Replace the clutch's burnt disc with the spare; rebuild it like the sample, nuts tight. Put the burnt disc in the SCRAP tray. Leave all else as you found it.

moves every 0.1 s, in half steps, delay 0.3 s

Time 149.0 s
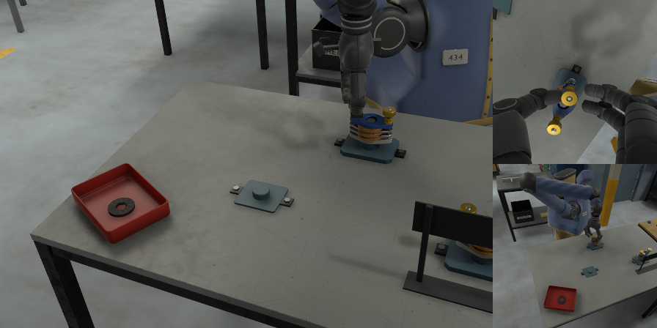C537 R540668522501600500509500600029t500472659i515524661m485524661e476572614

R577496493i500500499m500495498
R572498497m500493497
R538498515m500497499
R496500534i500494498m500499500
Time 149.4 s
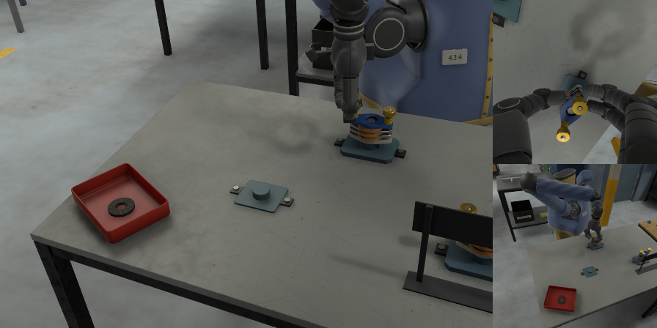C537 R544668517500600500509500600028t500475658i515525661m485527661e481568608

R452498536i500498500
R428498518
R434500492m500501500
R462500474t500505499
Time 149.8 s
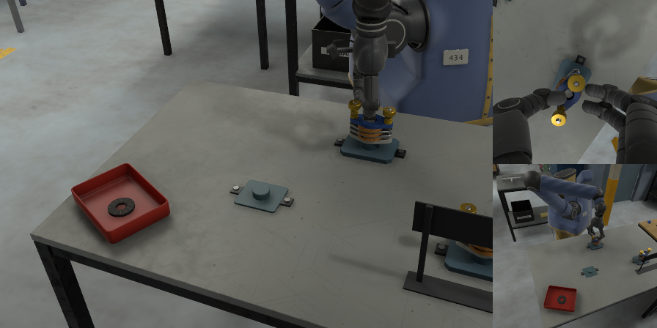C537 R549668520499600500509500600026t500475658i515524660m485523660e481568609

R513498473
R555496487
R577496493t500499500m500495499
R572498497t500499500m500493499
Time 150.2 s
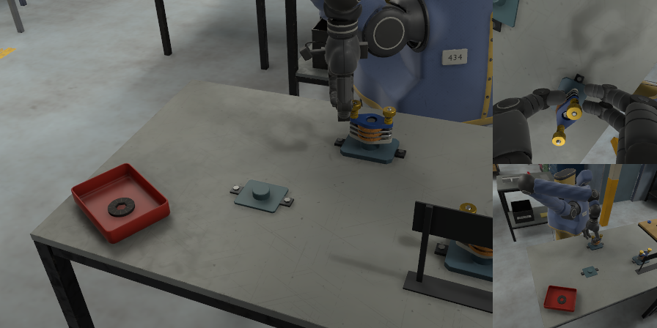C537 R537669519501600500509500600026t500475658i515524660m485524660e476572613

R538498515m500497500
R498500533i500494498m500499500
R452498536i500498499m500501500
R428498518
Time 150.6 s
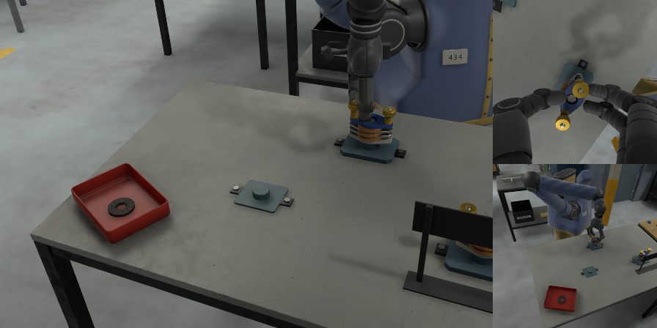C537 R550668517499600500509500600028t500475658i515527661m485523660e482567606

R434500492t500503499
R462500474t500506499
R513498473t500502500
R556496484
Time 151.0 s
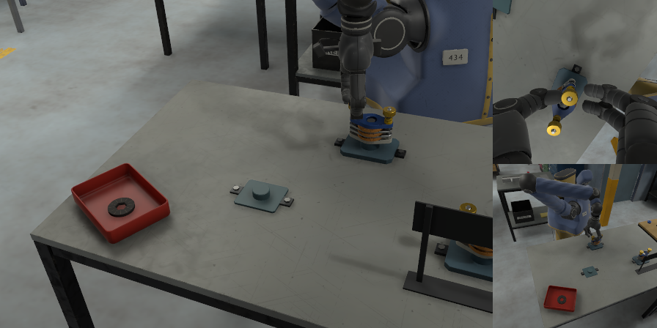C537 R540669521501600500509500600029t500472659i515523660m485524660e476573614

R579496492m500496499
R574498496m500493498
R541498516m500497500
R496500534i500494499m500499500
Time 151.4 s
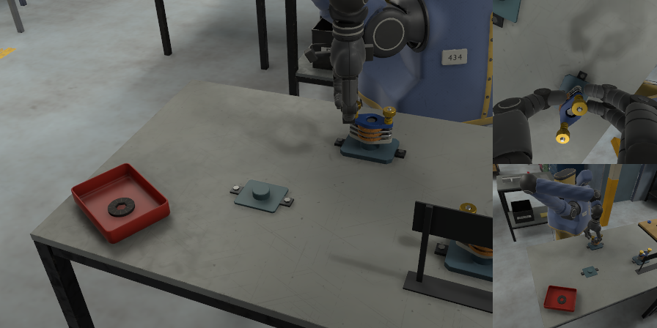C537 R543669517500600500509500600028t500475659i515524660m485527661e481569607

R451498534i500498500
R426498519
R435500494i500501500
R462500474t500505498
